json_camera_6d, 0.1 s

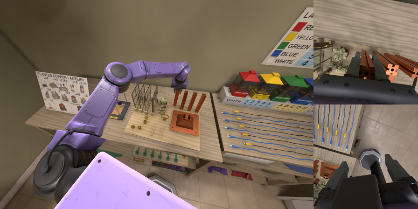R 611 127 277, 0 64 77, 32 72 -61, 94. L 149 -96 745, 7 42 90, 97 18 -16, 28. Base. Head 26 50. Camera 693, 0 -64 -77
{"right": {"position": [0.611, 0.127, 0.277], "rotation": [0.946, -0.251, 0.205, 0.324, 0.724, -0.609], "gripper": 0.094}, "left": {"position": [0.149, -0.096, 0.745], "rotation": [0.233, -0.888, 0.397, 0.970, 0.184, -0.157], "gripper": 0.028}, "base": [0.000, 0.000, 0.000], "head": [0.455, 0.873]}

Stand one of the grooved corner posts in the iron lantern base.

{"right": {"position": [0.611, 0.127, 0.277], "rotation": [0.946, -0.251, 0.205, 0.324, 0.724, -0.608], "gripper": 0.094}, "left": {"position": [0.142, -0.116, 0.719], "rotation": [0.217, -0.890, 0.401, 0.974, 0.172, -0.145], "gripper": 0.000}, "base": [0.000, 0.000, 0.000], "head": [0.455, 0.873]}
